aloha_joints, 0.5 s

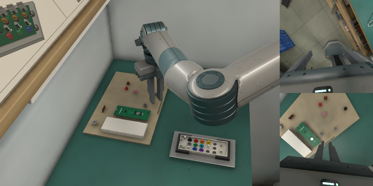R joints 79 18 100 106 102 87 -12, 296 -694 64, -1 1 -100, -92 39 1, 20. L joints 107 40 -82 132 113 -95 94, 413 156 324, 0 0 -100, 0 -100 0, 128. Torso joints 717. Base. Camera 921 -188 785, -55 -52 -65, -65 76 -5
[1.875, 0.705, -1.428, 2.303, 1.970, -1.660, 1.634, 1.00, 1.375, 0.310, 1.741, 1.845, 1.772, 1.521, -0.204, 0.16, 0.717, 0.000, 0.000, 0.000]

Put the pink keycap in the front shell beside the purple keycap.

[1.874, 0.705, -1.428, 2.302, 1.970, -1.661, 1.632, 1.00, 1.342, 0.553, 1.747, 1.497, 1.761, 1.500, -0.100, 0.16, 0.717, 0.000, 0.000, 0.000]
